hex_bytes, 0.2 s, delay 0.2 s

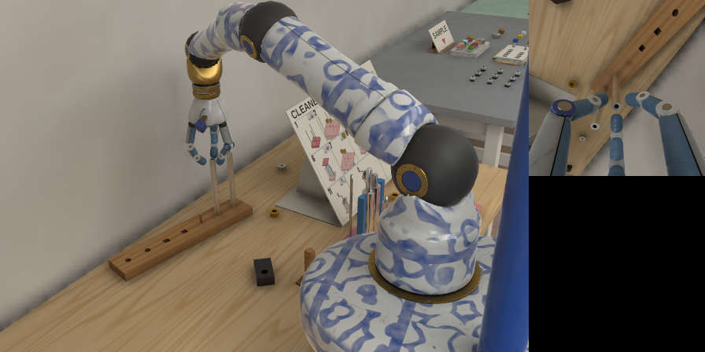R -149 606 1197, -2 100 -1, -82 -1 57, 28, tips 0 -22 146, 19 11 146, -19 11 146. Base. Camera 785, -2 48 87, 100 5 0

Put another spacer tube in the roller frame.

7EF80692F800800800CEA800800800800800800800800800800800800
